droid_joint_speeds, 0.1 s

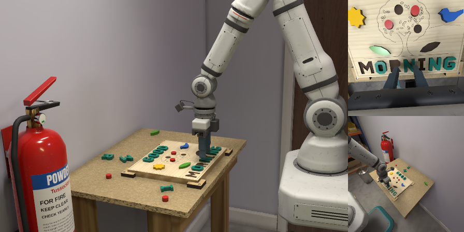R joints 3 17 134 0 28 2, 423 -18 54, 0 0 -100, -8 -100 0, 34. Torso joints 502. Base. Camera 92 1282 579, 30 -91 -29, -95 -31 -3

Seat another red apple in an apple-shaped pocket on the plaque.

[-0.53, 0.03, -0.16, 0.01, 0.12, 0.13, 0.69, 0.000, 0.000, 0.000, 0.00]
